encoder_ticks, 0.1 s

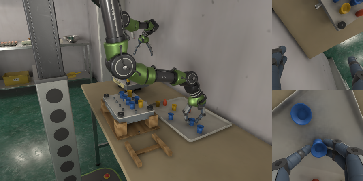R joints 7 1 78 -18 -47 -148, 500 -292 31, -6 4 -100, -86 50 7, 25, tips 0 -22 145, 12 20 146, -12 19 146. L joints 16 48 41 -35 -110 -62, 648 449 240, 0 0 -100, -77 64 1, 126, tips 0 75 145, 12 -74 147, -12 -74 147. Torso joints 843. Base. Camera -156 -851 535, 45 80 -38, 87 -49 1
2127,2058,2940,1842,1513,359,25,0,-22,145,12,20,146,-12,19,146,2234,2594,2509,1651,801,1343,126,0,75,145,12,-74,147,-12,-74,147,843,0,0,2048

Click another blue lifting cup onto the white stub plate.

2127,2059,2939,1842,1514,359,18,0,-19,145,12,16,146,-12,15,146,2234,2594,2509,1651,801,1343,126,0,75,145,12,-74,147,-12,-74,147,843,0,0,2048
